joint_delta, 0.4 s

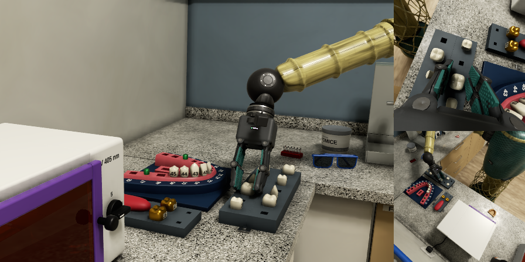R joints 111 51 55 111 -52 -56 -72, 652 -155 56, -19 47 -86, 93 37 0, 38. Torso joints 667. Base. Camera 117 578 380, 67 -71 -23, -72 -69 2

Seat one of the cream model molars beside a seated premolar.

R499500500499500500499462 B500500500
